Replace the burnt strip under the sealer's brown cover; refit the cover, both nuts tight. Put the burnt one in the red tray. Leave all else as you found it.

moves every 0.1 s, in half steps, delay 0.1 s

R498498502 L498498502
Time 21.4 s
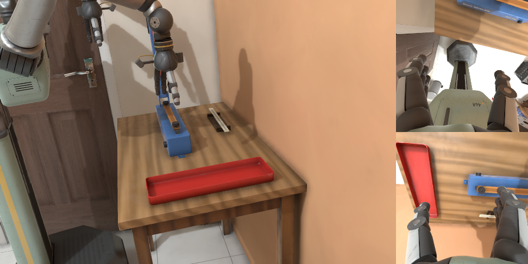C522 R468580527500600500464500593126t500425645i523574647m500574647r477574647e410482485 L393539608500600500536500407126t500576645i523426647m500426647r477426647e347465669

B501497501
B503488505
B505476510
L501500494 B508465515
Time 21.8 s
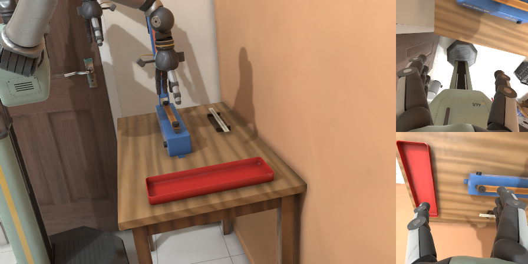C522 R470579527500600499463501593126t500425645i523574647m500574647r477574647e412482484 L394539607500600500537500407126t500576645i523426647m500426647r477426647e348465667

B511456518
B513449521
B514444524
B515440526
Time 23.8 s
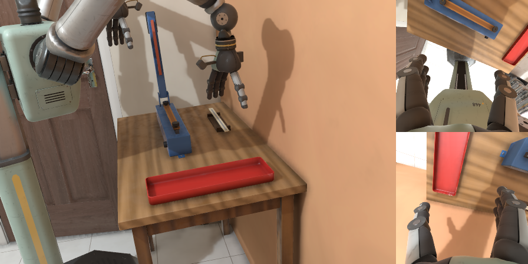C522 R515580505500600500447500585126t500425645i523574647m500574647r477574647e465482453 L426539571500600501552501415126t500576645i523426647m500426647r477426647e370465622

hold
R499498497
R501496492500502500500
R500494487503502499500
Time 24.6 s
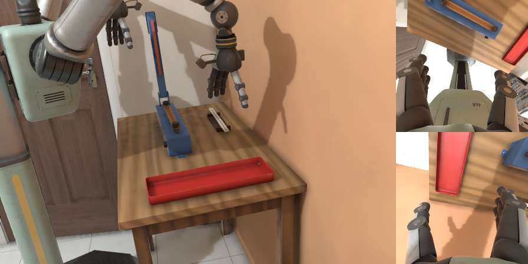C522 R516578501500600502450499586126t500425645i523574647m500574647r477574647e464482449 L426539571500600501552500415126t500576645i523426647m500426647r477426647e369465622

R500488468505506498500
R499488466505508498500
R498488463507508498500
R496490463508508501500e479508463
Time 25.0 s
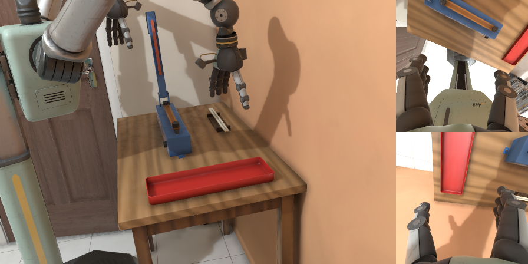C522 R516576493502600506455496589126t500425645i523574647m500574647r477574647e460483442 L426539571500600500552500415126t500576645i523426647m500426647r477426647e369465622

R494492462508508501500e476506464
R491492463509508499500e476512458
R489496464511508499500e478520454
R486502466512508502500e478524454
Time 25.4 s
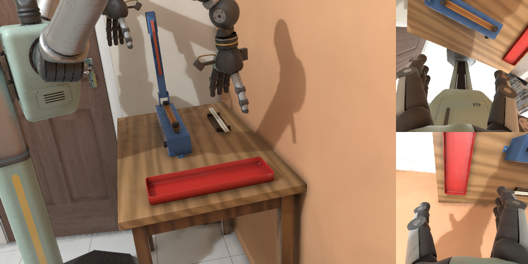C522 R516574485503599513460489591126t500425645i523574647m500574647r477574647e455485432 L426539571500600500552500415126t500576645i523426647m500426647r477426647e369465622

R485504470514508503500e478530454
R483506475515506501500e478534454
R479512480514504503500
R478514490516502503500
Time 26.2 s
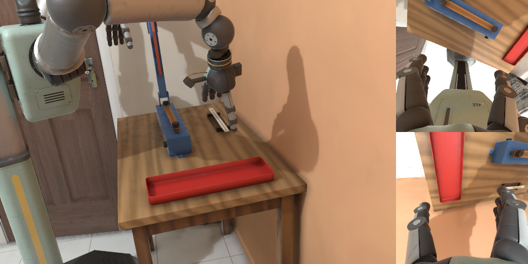C522 R508581480499593537466464587126t500425645i523574647m500574647r477574647e445502412 L426539571500600500552500415126t500576645i523426647m500426647r477426647e369465622

R471522536520492505500e505566479
R469518547520490505500e510566484
R469516555520486505500e516568491
R468514563520484503500e520564498
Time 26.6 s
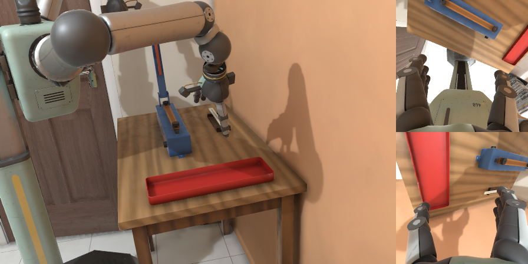C522 R502585489493586551462451578126t500425645i523574647m500574647r477574647e446517407 L426539571500600501552500415126t500576645i523426647m500426647r477426647e369465623

R465510571520482503500e526566505
R464502574518478502500e533558514
R463498578517476500500e539552522
R459496581515474499500
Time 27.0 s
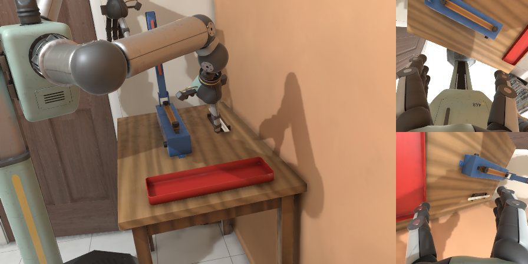C522 R495587504483578561452440564126t500425645i523574647m500574647r477574647e451530408 L426539571500600501552500415126t500576645i523426647m500426647r477426647e369465622

R456490584516472497500e544544532
R452488583514470496500e546534537
R450482578510470495500e547522542
R449478575507468492500e551512549
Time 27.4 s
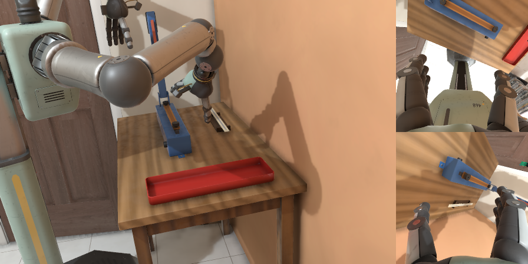C522 R485585522471571564439435545126t500425645i523574647m500574647r477574647e460539415 L426539571500600501552500415126t500576645i523426647m500426647r477426647e370464623

R449478569506468489500e551500549
R446480564504468489500e545496554
R447480556502468488500e547488554
R450480548500468487500e543476555
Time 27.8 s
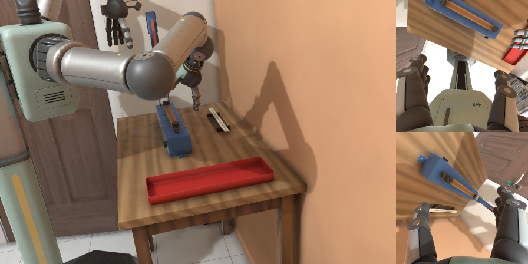C522 R474581537461572558425439526126t500425645i523574647m500574647r477574647e471540426 L426539571500600501552500415126t500576645i523426647m500426647r477426647e369465622

R452482541499470485500e535468552
R452486534495472484500e532460553
R456488529493472483500e532458555
R461490522494472481500e522450552
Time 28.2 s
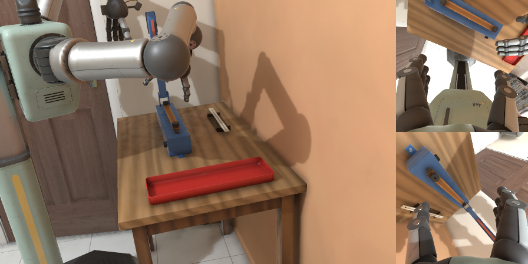C522 R464578545458578547415448509126t500425645i523574647m500574647r477574647e479533437 L426539571500600501552501415126t500576645i523426647m500426647r477426647e369465622

R466492514492476480500e515448548
R472492507489478482500e512444546
R475494504490478480500e507442547
R483496500488480479500e503440541
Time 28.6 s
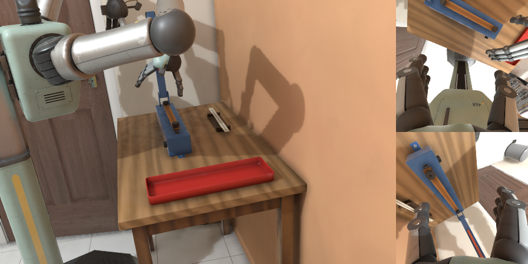C522 R458577548462586533408462496126t500425645i523574647m500574647r477574647e483522448 L426539571500600501552501415126t500576645i523426647m500426647r477426647e369465622

R489498496488484481500e497442539
R492498493488486481500e492440535
R495496490488486481500e492444531
R498496487488488481500e488446530
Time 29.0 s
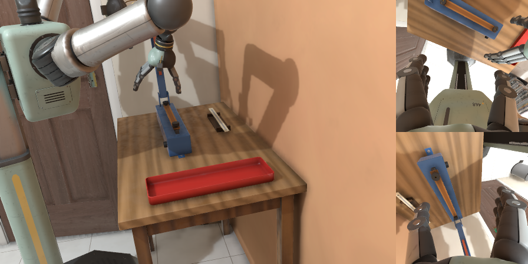C522 R456577546472594521404475487126t500425645i523574647m500574647r477574647e482509456 L426539571500600501552500415126t500576645i523426647m500426647r477426647e369465622

R503496486488490481500e485450526
R505494487489492482500e483452524
R506494487491492484500e483456519
R507494486490494486500e481458519
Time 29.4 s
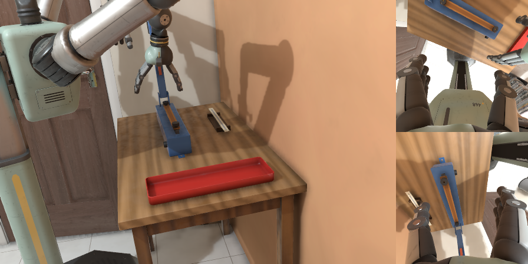C522 R458576543484598511403487481126t500425645i523574647m500574647r477574647e479497461 L426539571500600501552500415126t500576645i523426647m500426647r477426647e369465622

R507494486490496486500e482464517
R509494486492496487500e482468515
R508494488493498489500e483472511
R506494489492498491500e486474510
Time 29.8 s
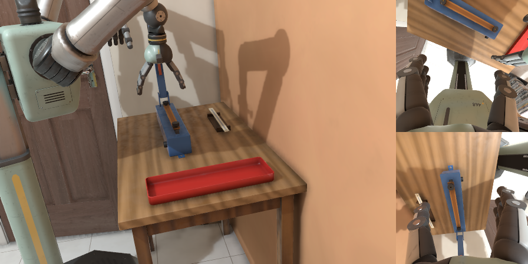C522 R461575540494600504402495479126t500425645i523574647m500574647r477574647e475489464 L426539571500600501552500415126t500576645i523426647m500426647r477426647e369465622

R504494489494498492500e489480509
R503494492496498494500e491486508
R502496494498500495500e494490506
R501498496499500497500e496494505
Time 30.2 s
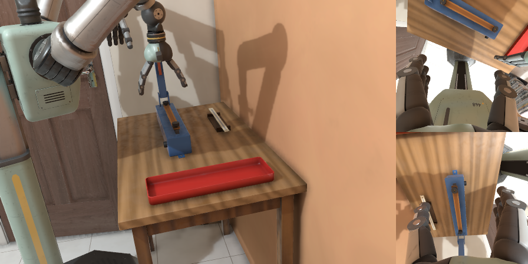C522 R462574538499600501403499477126t500425645i523574647m500574647r477574647e472485465 L426539571500600501552500415126t500576645i523426647m500426647r477426647e370465622

hold
hold
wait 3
R496496501
hold
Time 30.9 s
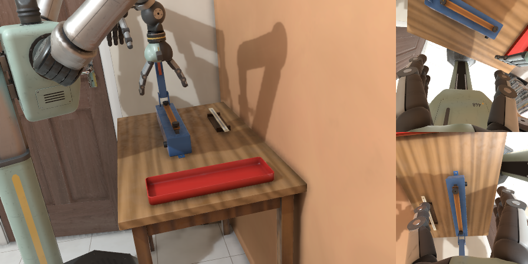C522 R463574537500600500403500477126t500425645i523574647m500574647r477574647e471484465 L426539571500600501552500415126t500576645i523426647m500426647r477426647e370465622

R496498499
hold
hold
R499504504499500497500t500502500i500498500m500498500r500498500 L504516512500464500500t500498500i500502500m500502500r500502500e497500501
R499510504t500505500i500495500m500495500r500495500 L512536525500428500500t500494500i500506500m500506500r500506500e506512515
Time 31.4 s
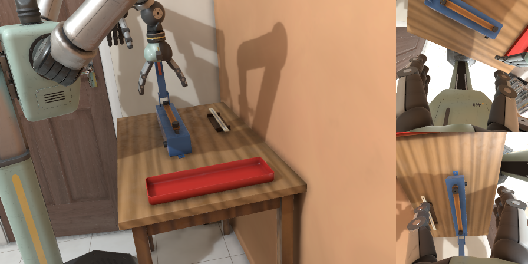C522 R462574537500600500403500477126t500425645i523574647m500574647r477574647e471484465 L426540571500600500555500417126t500576645i523426647m500426647r477426647e370465622

R500512506t500508500i500492500m500492500r500492500 L515542530498416499500t500491500i500509500m500509500r500509500e519524525
R500514506t500510500i500490500m500490500r500490500 L516546533500410500500t500489500i500510500m500510500r500510500e514518522
R502516507t500510500i500489500m500489500r500489500 L516544533500410500500t500490500i500510500m500510500r500510500e511516517
R501518504t500508500i500489500m500489500r500489500 L515544530500408500500t500492500i500511500m500511500r500511500e519524524
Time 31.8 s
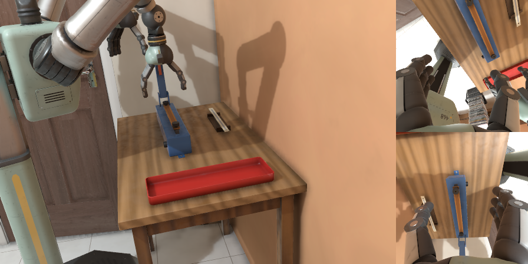C522 R463577539500600500403500477112t500434646i523564647m500564647r477564647e472484468 L430549578500600500594500467111t500566645i523436647m500436647r477436647e371468626

R501520504t500507499i500489499m500489499r500489499 L513544530500408500500t500493500i500511500m500511500r500511500e524532527
R502522507t500506499i500489499m500489499r500489499 L515544530500410500500t500494500i500511500m500511500r500511500e525534526
R503524510t500506500i500489500m500489500r500489500 L517544531500410500500t500494500i500511500m500511500r500511500e521526520
R503524510t500507499i500489500m500489500r500489500 L515542530502410501500t500493500i500511500m500511500r500511500e513514511
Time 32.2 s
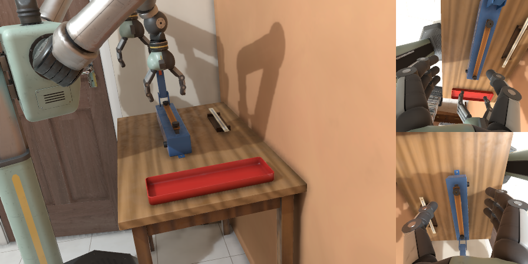C522 R464582540501600499403500477091t500442645i523551646m500551646r477551646e474486470 L434559585500600499594500535091t500558646i523449647m500449647r477449647e376474632

R504524508t500508499i500489500m500489500r500489500 L516542529502410501500t500492499i500511500m500511500r500511500e515520512
R504524508t500510500i500488500m500488500r500488500 L516542529501410498500t500491499i500512500m500512500r500512500e519530519
R504524508t500510500i500488500m500488500r500488500 L515544530501410498500t500490500i500512500m500512500r500512500e519534524
R503524510t500510500i500488500m500488500r500488500 L514544532500408500500t500490500i500512500m500512500r500512500e522538522
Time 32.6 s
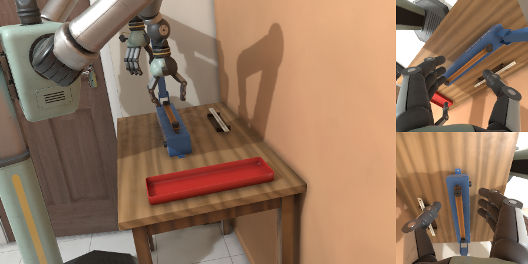C522 R465588542501600499403500478070t500450645i523538646m500538646r477538646e476489474 L438569592500600500550500586070t500550645i523462647m500462647r477462647e379479635

R501522509t500510500i500489500m500489500r500489500 L517544531500410500500t500490500i500511500m500511500r500511500e520538522
R502520507t500510500i500495500m500495500r500495500 L517544531500408500500t500490500i500505500m500505500r500505500e520538522
R502518505t500511500i500496500m500496500r500496500 L516544529500410500500t500490500i500505500m500505500r500505500e519538519
R502518505t500512500i500498500m500498500r500498500 L516544529500408500500t500489500e516536516
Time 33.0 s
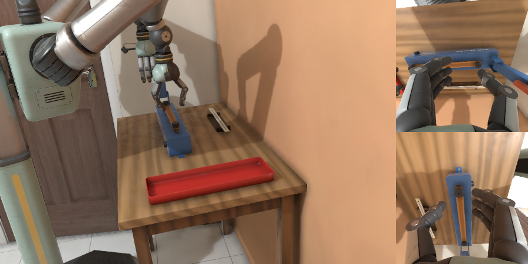C522 R466593544501600499403500477049t500460645i523527646m500527646r477527646e478491477 L442579599500600500484500599049t500540645i523473647m500473647r477473647e383487640

R502516505t500508500i500500501m500500501r500500501 L516542529500410500500t500488500e513520506
R501514504t500509498i500494499m500494499r500494499 L516540529500410500500t500490498i500506499m500506499r500506499e513520506
R499514504t500501500i500499500m500499500r500499500 L516538527500410500500t500499500i500500499m500500499r500500499e515530512
R501514504t500503500 L516540527500410500500t500498500i500499500m500499500r500499500e516538514
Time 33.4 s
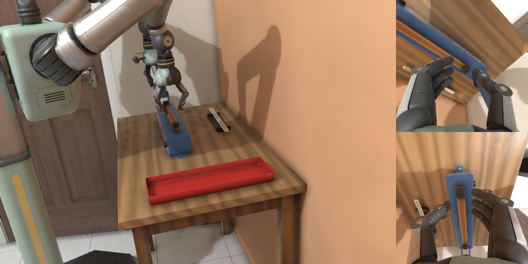C522 R467597545501600499403500477036t500471644i523524647m500524647r477524647e479493479 L446589605500600499425500566034t500528645i523477647m500477647r477477647e386492642

R501512504t500508498i500497499m500497499r500497499 L516538529502410501500t500499500
R501510504t500521493i500490497m500490497r500490497 L516538527502412501500t500498500
R501508503t500501500i500501500m500501500r500501500 L518534523501416498500
R499506502t500496502 L514528520501428498500e510530508
